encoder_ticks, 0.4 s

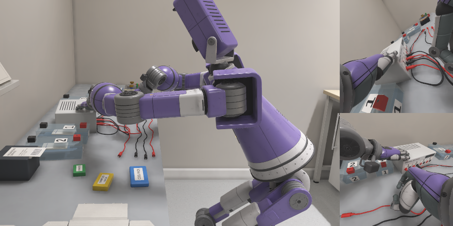R joints 97 55 -60 135 51 -86 107, 484 -112 96, 8 48 -87, 90 -41 -14, 10, tips 17 29 107, 17 65 108, 6 43 74, -10 40 66. L joints 117 12 -89 71 73 -36 13, 643 -132 60, 16 -19 -97, -59 77 -25, 30, tips 56 -104 75, 27 -143 97, 4 -154 101, -18 -145 97. Torso joints 312. Base. Camera 174 1250 518, 9 -96 -27, -99 -10 4
3151,2679,1361,3581,2627,1071,3269,10,17,29,107,17,65,108,6,43,74,-10,40,66,3375,2182,1033,2860,2883,1634,2192,30,56,-104,75,27,-143,97,4,-154,101,-18,-145,97,312,0,0,2048

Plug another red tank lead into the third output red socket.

3147,2541,1280,3580,2521,1086,3184,10,17,29,107,17,66,108,6,43,74,-10,40,66,3377,2150,1020,2806,2937,1580,2147,15,56,-104,75,27,-141,100,7,-124,124,-18,-141,102,312,0,0,2048
